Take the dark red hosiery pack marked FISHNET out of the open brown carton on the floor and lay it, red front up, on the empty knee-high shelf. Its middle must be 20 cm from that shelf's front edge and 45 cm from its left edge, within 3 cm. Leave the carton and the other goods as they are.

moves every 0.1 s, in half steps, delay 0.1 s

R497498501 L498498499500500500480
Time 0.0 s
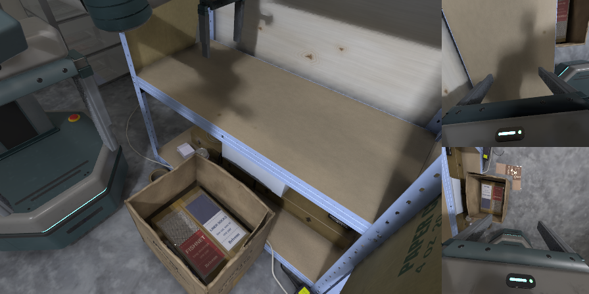C548 R447569300500600500432500427128e366512274 L500593437500600500432500427128e454534366

L506500492
R495498497 L515506479502500501500
R493498495 L527512460505500503500
R490498490 L540518442505500506500
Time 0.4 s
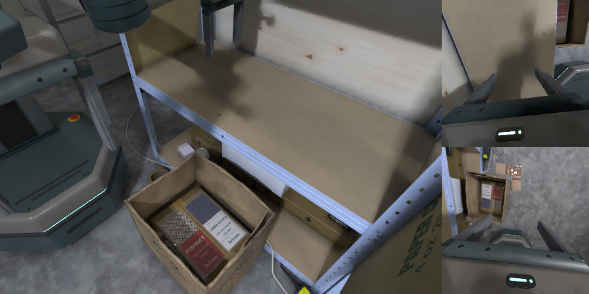C548 R446569299500600500432500427128e366512274 L502594434499600501432500427108e454535365

R488498489 L549524422507500507500
R485498487 L558528404507500507500
R482498483 L558530391509500508500
R479498481 L556532383509500508500
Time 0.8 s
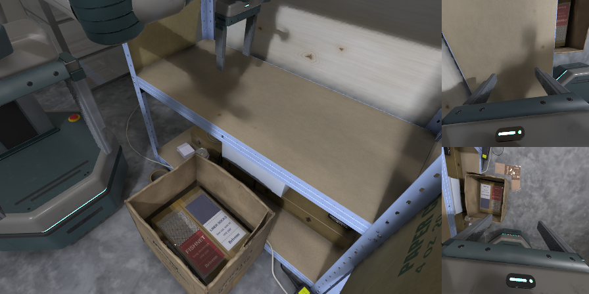C548 R444569297500600500432500427128e364512273 L511598420494600505432500426108e451539362

R477498477 L548530377509500508500
R475498476 L541526373509500508500
R475498476 L529524369507500507500
R474498475 L518520367507500507500
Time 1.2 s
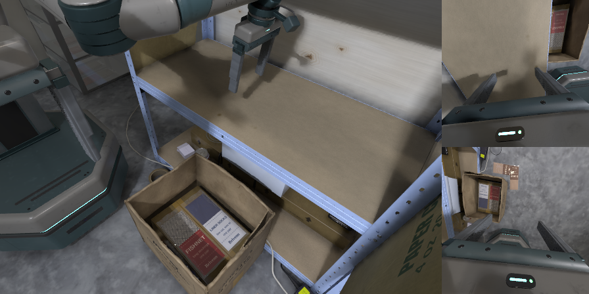C548 R441569294500600500432500427128e360513269 L518603400488599511432500426108e448542360

R474498475 L506516364507500507500
R472498474 L495512363507500507500
R475498473 L485510363505500506500
R474498475 L472508364505500506500
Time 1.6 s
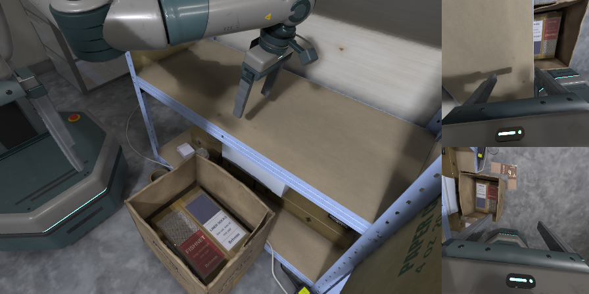C548 R437569289500600500432500427128e356513266 L518606378484597516432501426108e445543357

R475498476 L465508367504500505500
R475498476 L459512370504500508500
R479498478 L455520372503500507500
R480498479e484500489 L451532377504500505500
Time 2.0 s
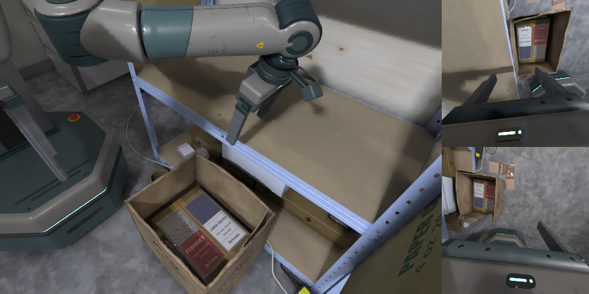C548 R433569285500600500432500427128e352514263 L513608357480596519432501426108e441543354

R482498483e482496490 L448544392504500505500
R485498487e486496493 L447552411
R487498491e492502494 L454554437
R490498493 L464550461499500502500
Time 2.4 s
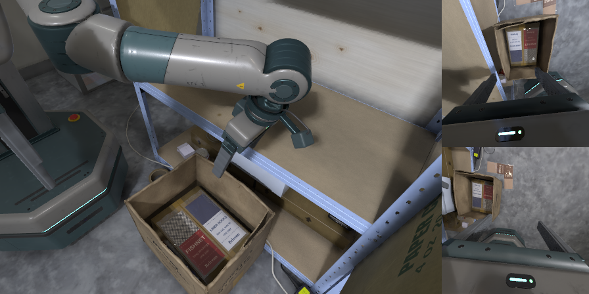C548 R431569283500600500432500427128e349513262 L505616341478595521432501427108e438546352

L476538479
hold
hold
L497500501
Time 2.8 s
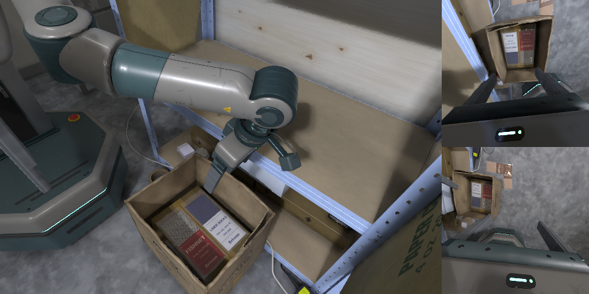C548 R430569282500600500432500427128e349513261 L502621338478595521432500427108e436549351

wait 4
R499496502 L498496503
R498496503
L498496503
hold
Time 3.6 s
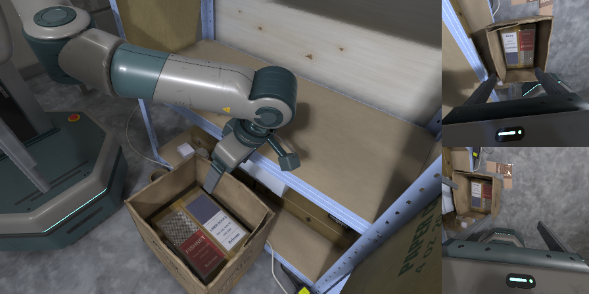C548 R430569282500600500432500427128e349513261 L502621339478595521432500427108e436549351

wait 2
R499492502e503498502 Le508500506
R499484502e503488502 L499500502e509496508
R499472502e504478501 Le510490510
R499464502e504468501 Le511486512
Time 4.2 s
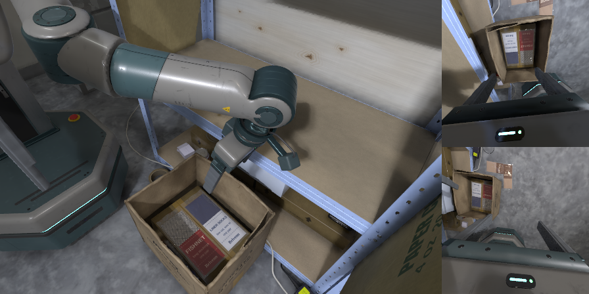C548 R430568282500600500432500427128e349511261 L502621339478595521432500427108e436548351

R499456502e504462501 Le513484513
R499452502e503458499 Le514482515
R499450502e503456502 Le513480516
R499454502e503458502 Le514480515
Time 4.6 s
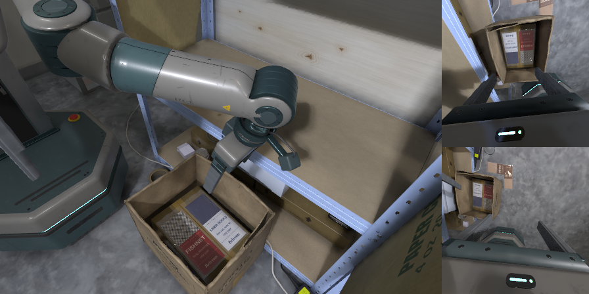C548 R430561282500600500432500427128e349504261 L502621339477595521432500427108e437545352

R499458502e503464502 L497496501e513482513
R499468502e503472502 Le511488512
R499478502
hold
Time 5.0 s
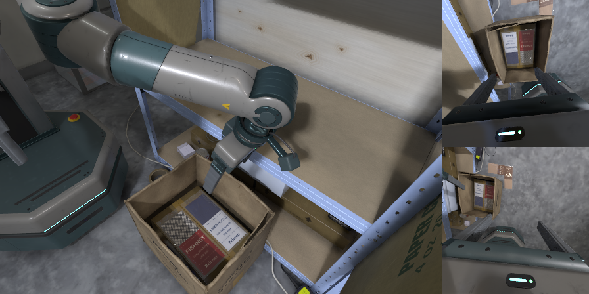C548 R430555282500600500432500427128e349498261 L501621339477595521432500427108e438542354

hold
hold
L493514503499500502500
L486532503496500502500
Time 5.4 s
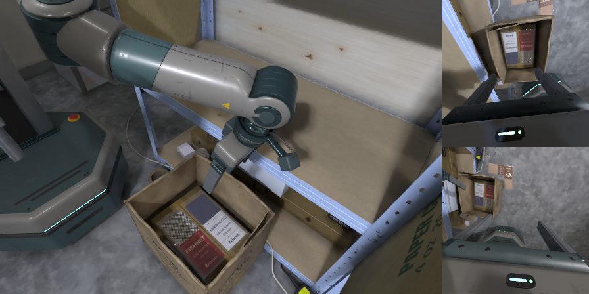C548 R430554282500600500432500427128e349498261 L501621339477595521432500427108e437542354

L478560504495500504500
L471580504492500504500
L465602505491500503500
L459616503488500504500
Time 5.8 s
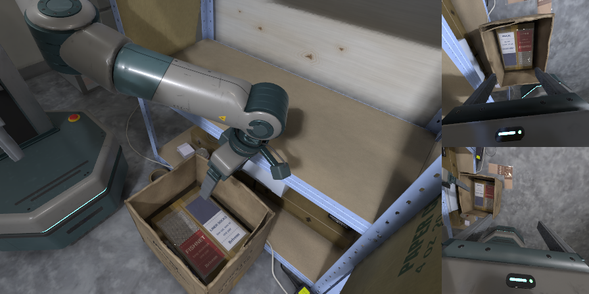C548 R430554282500600500432500427128e349498261 L498633339475595517432496427108e436548354

L456626504488500504500
L454628503486500503500
L456630501487500501500
L455628498487500498500
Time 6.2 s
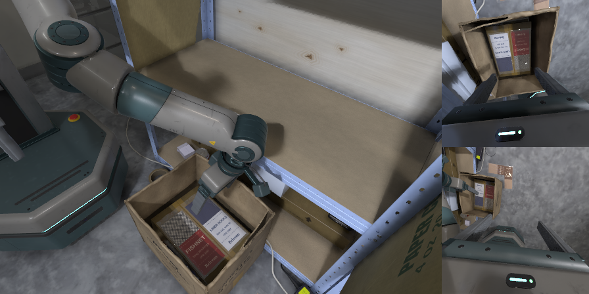C548 R430554282500600500432500427128e349498261 L491653339473596511432489427108e432558356

L455630498487502498500
L456628497486502495500
L455630495486500493500
L455628491487500491500
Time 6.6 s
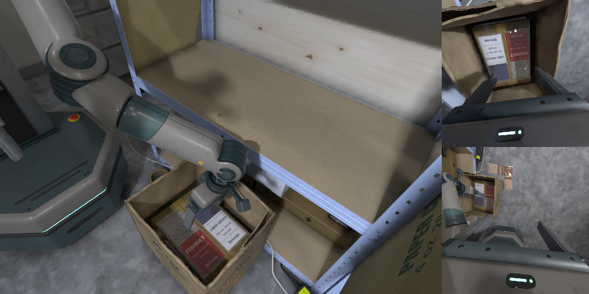C548 R430554282500600500432500427128e349498261 L484675339475597504432485429108e429569359

L456626489486500488500
L459618486486500485500
L463604487488500482500
L469586486490500483500
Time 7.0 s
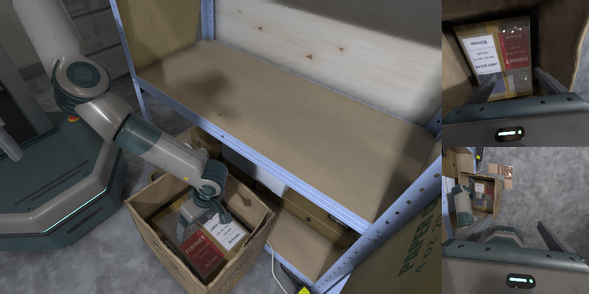C548 R430554282500600500432500427128e349498261 L477695337481598497431485430108e424579362

L476564489493500485500
L484546491495500487500
hold
L495510497
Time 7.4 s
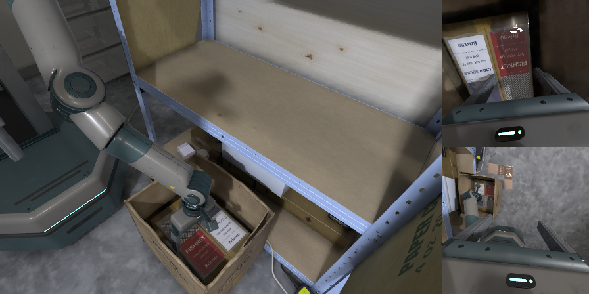C548 R430554282500600500432500427128e349498261 L474704335488599494429488430108e420584363

L498502499
hold
hold
hold
L498502499501500498500
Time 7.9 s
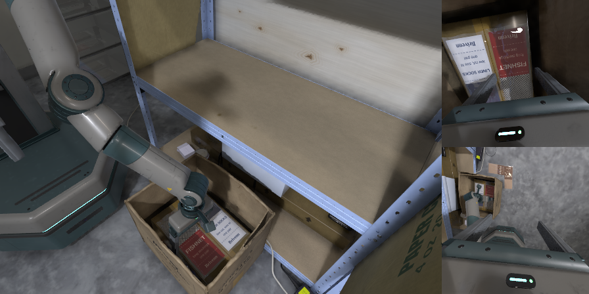C548 R430554282500600500432500427128e349498261 L474704335489599494429488430108e419584363

L496512495503500495500
L495518494505500493500
L496518495
L497514498
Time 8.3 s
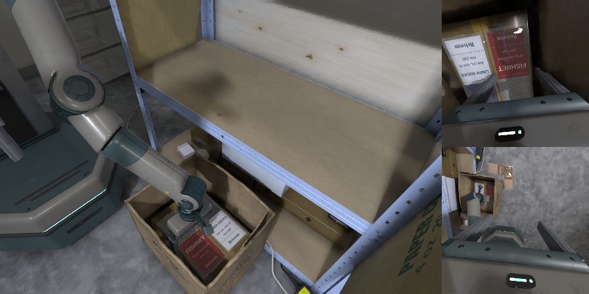C548 R430554282500600500432500427128e349498261 L473707334492600496429492430108e419586365

hold
R500498500
hold
L496500499496500502500
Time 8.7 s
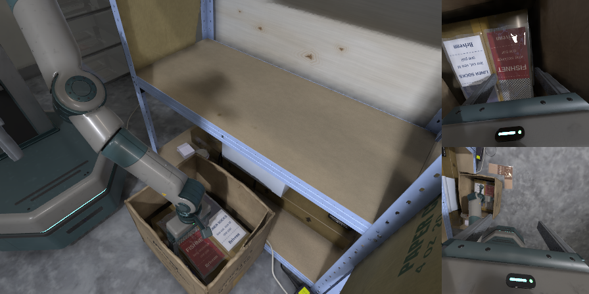C548 R430554282500600500432500427128e349498261 L474707334493600497429493430108e420586365

L492498497494500505500
L490498493493500507500
L487496491490500510500
L484498489489500509500
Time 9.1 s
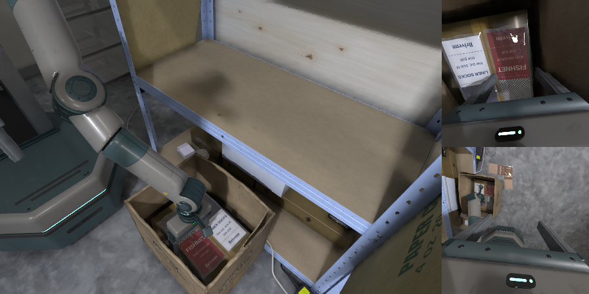C548 R430554282500600500432500427128e349498261 L473707333491599495429490430109e420586365

L484498489488500511500
L486500493492500509503
L492504497498500503500
L499508504504500498506
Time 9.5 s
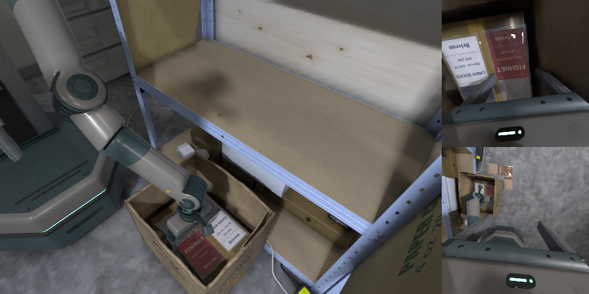C548 R430554282500600500432500427128e349498261 L472706332488599492430486430112e421585365

L503508509507500493500
L502506508508500491500
L500502507
L499500504503500495496
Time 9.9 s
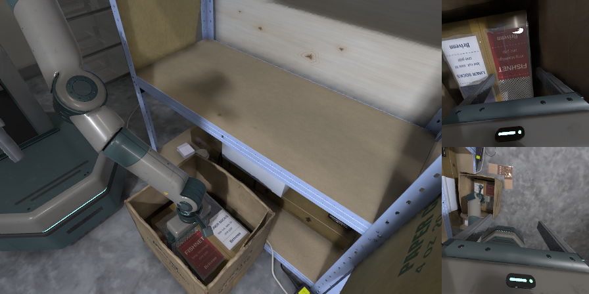C548 R430554282500600500432500427128e349498261 L473708333492600496430491429118e419586365

hold
hold
hold
L499498502500502500496
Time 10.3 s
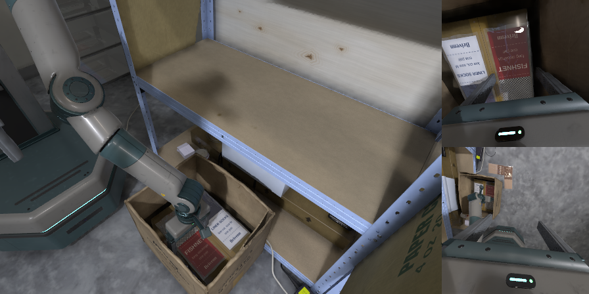C548 R430554282500600500432500427128e349498261 L473708333493600497430493429113e419586365

hold
R499498502 L499500502500500500496
L499502502500500500495
hold
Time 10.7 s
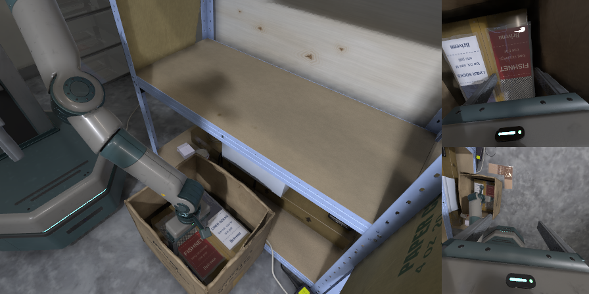C548 R430554282500600500432500427128e349498261 L473708333493600497429493430104e419586365

hold
L499502502499500502496
hold
L497500501499500502496
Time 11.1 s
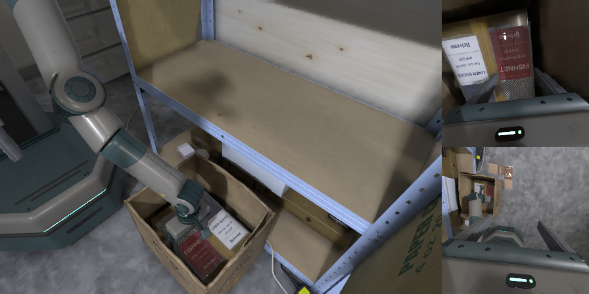C548 R430554282500600500432500427128e349498261 L473708333493600497429493430101e419586365

hold
L496502499499500502497
hold
hold
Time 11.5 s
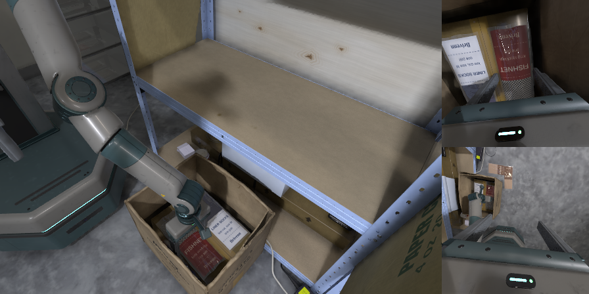C548 R430554282500600500432500427128e349498261 L473708333494600498429494430097e419586366

L499498502500500500500
hold
hold
hold
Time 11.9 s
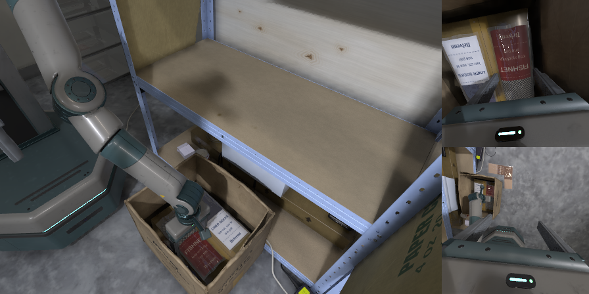C548 R430554282500600500432500427128e349498261 L473708333494600498429495430097e419586365

hold
L499496502499500502496
L499494502
L501492503500500500496
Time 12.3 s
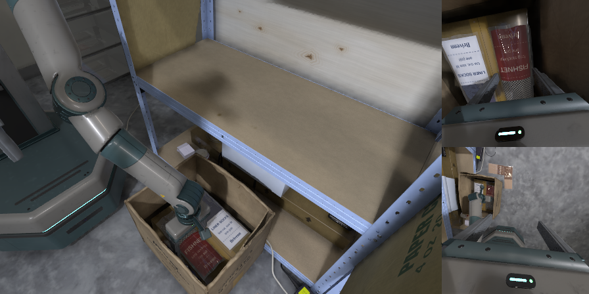C548 R430554282500600500432500427128e349498261 L473708333493600498429494430094e419586365

L501490503
L501488503500500500496
L501484503
R499498502 L501480503499500502496
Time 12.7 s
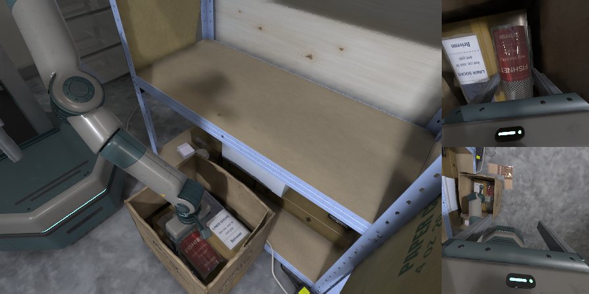C548 R430554282500600500432500427128e349498261 L474707334493600498429494430089e419585364

L504472505498500503500
L508462510498500506496
L513452516498500511500
L516448519498500513500
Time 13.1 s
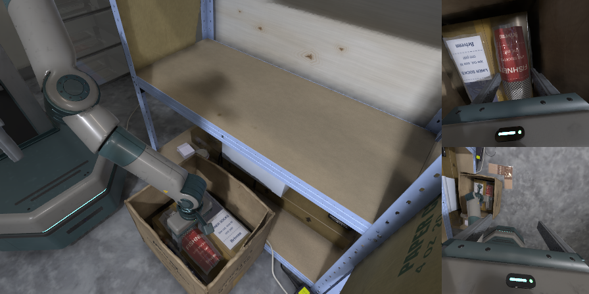C548 R430554282500600500432500427128e349498261 L475702335490599497430491430084e418582361

L515450520498500513500
L511464515498500511500
L506478509
hold
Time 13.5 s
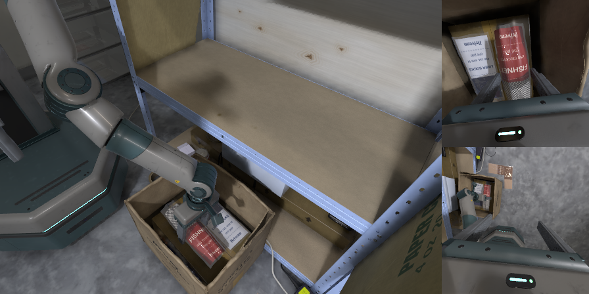C548 R430554282500600500432500427128e349498261 L477696337484599496430486430084e421579361

hold
hold
hold
L505480506505500503500
L512462511507500507500
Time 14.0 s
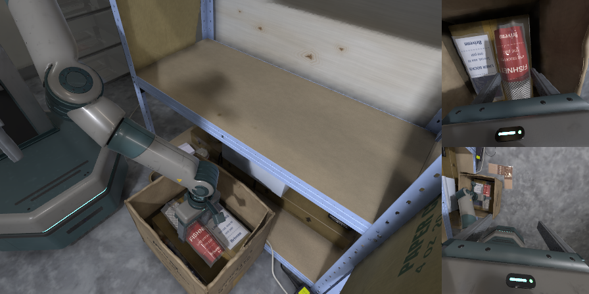C548 R430554282500600500432500427128e349498261 L477695337483599496430485430084e422579361

L522436517511502512500
L527416521511502515500
L533394523515502517500
L537376523516500516500
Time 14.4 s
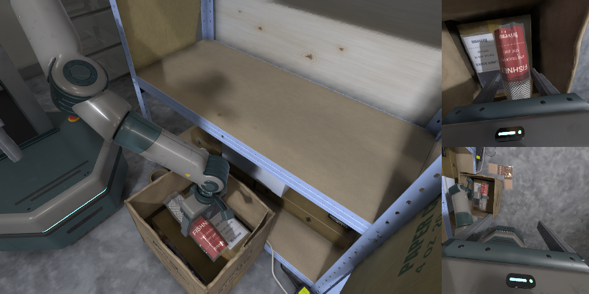C548 R430554282500600500432500427128e349498261 L481683340477597502431485429084e427573360

L537364523517500514500
L535360519515500513500
L534358518514500512500
L531358514512500508500
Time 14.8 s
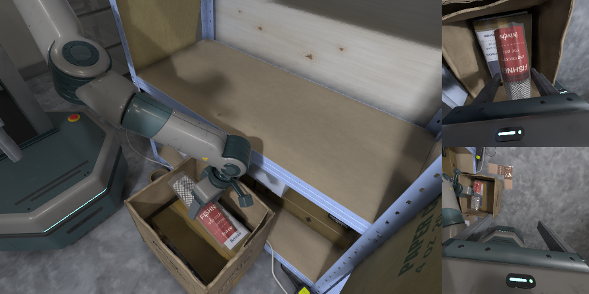C548 R430554282500600500432500427128e349498261 L487662343470595510432486428084e433563358

L531356512511500505500
L529356508
L527356506507502500500
L527358506506502499500
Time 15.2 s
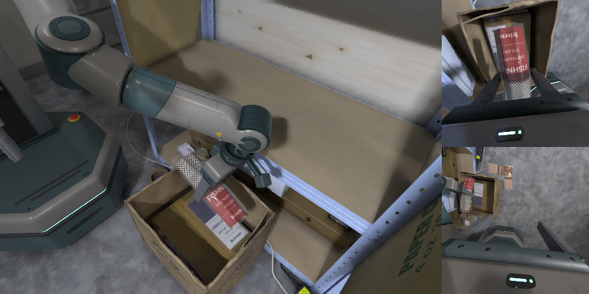C548 R430554282500600500432500427128e349498261 L493639344468594515432488428084e434551354

L530360513505500496500
L535364524503500495500
L541370543503500492500
L547382559501500491500
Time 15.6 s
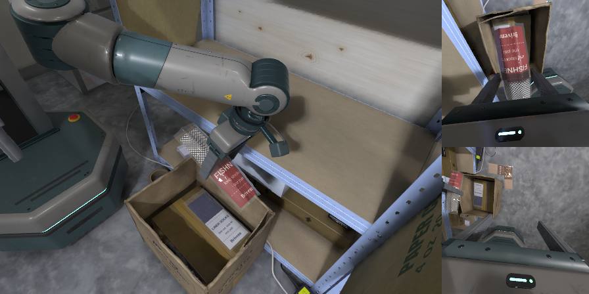C548 R430554282500600500432500427128e349498261 L498617347471594517431492428084e435540351

L554400581500500490500
L560420597496498488500
L561446612495498487500
L563466621494498484500
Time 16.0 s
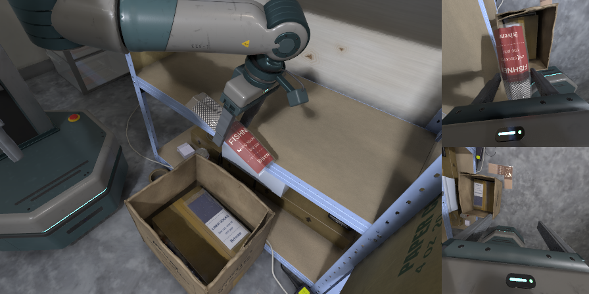C548 R430554282500600500432500427128e349498261 L507603361477596515432495427084e438533352

L562488625494500484500
L561502630493500485500
L560514628493500485500
L559522630493498485500
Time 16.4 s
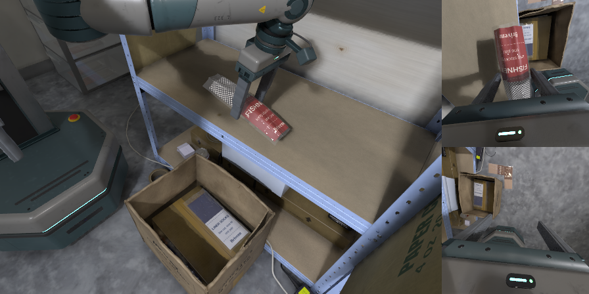C548 R430554282500600500432500427128e349498261 L518603381485598510431497427084e444533357

L558530627491500484500
L558536624491500484500
L554548615491500484500
L550556604491498484500
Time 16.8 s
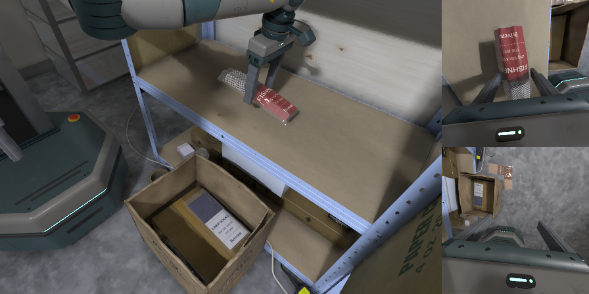C548 R430554282500600500432500427128e349498261 L527609401493600505431499427084e453537366

L540562586492498487500
L531560568492500490500
L520550545496500492500
L511540530
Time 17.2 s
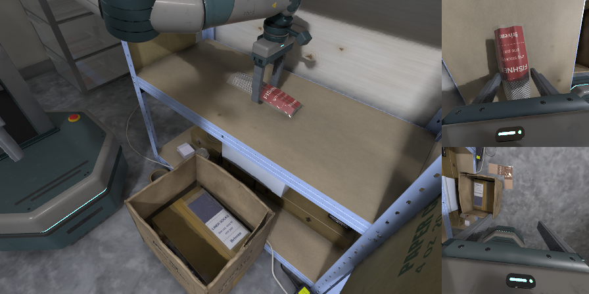C548 R430554282500600500432500427128e349498261 L533619413498600501432499427084e459542374

L505524513
L503510507499500497500
hold
hold
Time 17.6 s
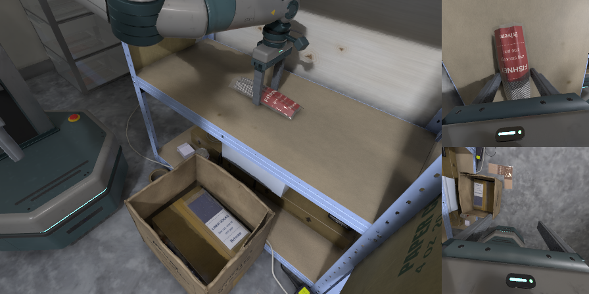C548 R430554282500600500432500427128e349498261 L534622415500600501432500427084e459544376

hold
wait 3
L497496498
hold
hold
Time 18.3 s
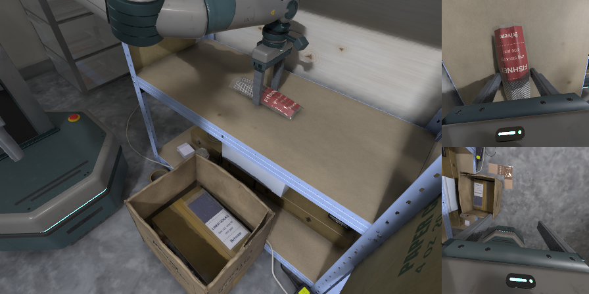C548 R430554282500600500432500427128e349498261 L534622415500600500432500427084e459544376

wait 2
L499500502
L499506502
L499510502
L498512499
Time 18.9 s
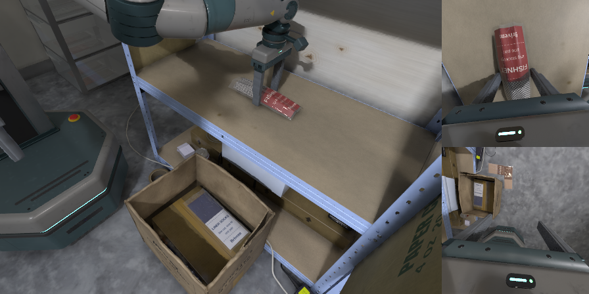C548 R430554282500600500432500427128e349498261 L534623415500600500432500427084e459545376

L498510499
L498508499
L498496499
hold
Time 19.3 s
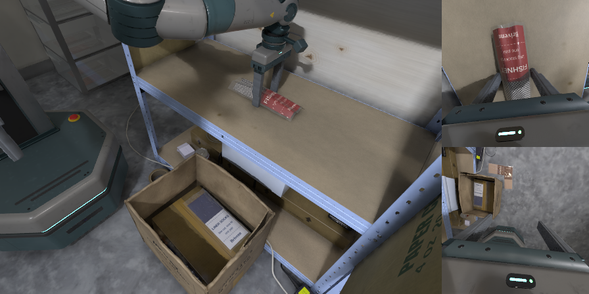C548 R430554282500600500432500427128e349498261 L534624415500600500432500427084e459545376

hold
hold
L499496502
hold
